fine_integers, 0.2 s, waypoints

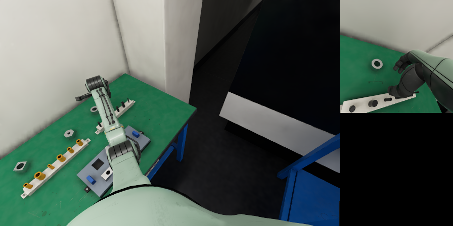R 835 60 90, -1 -1 -100, 100 -2 -1, 57, tips 20 18 149, 31 94 150, 8 94 150, -14 48 79. Base. Camera 100 -31 772, 58 -26 -77, -41 -91 0
83488,6030,8982,22438,21978,-177,5663,1967,1800,14863,3114,9359,14974,791,9388,14972,-1352,4805,7939,0,0,0

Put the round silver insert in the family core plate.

85905,10451,8268,20969,23417,-50,5685,1977,1778,14863,3110,9312,14971,789,9392,14968,-1353,4805,7863,25,0,4
